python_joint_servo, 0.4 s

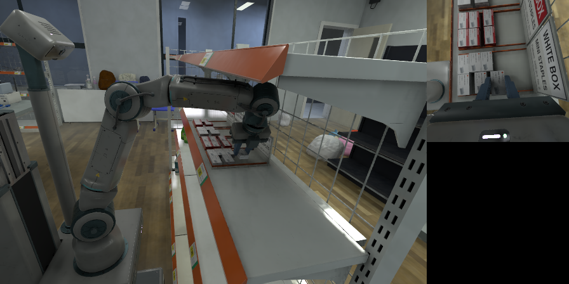R joints -15 16 -34 78 38 97 -106, 534 26 998, 1 50 -87, 100 0 1, 30. Torso joints 258. Base. Camera 291 -560 1280, 22 90 -38, 98 -21 5
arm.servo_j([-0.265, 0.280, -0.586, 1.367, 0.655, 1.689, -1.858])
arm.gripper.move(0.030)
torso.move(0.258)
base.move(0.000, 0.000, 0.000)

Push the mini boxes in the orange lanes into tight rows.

arm.servo_j([-0.266, 0.285, -0.583, 1.373, 0.655, 1.687, -1.860])
arm.gripper.move(0.022)
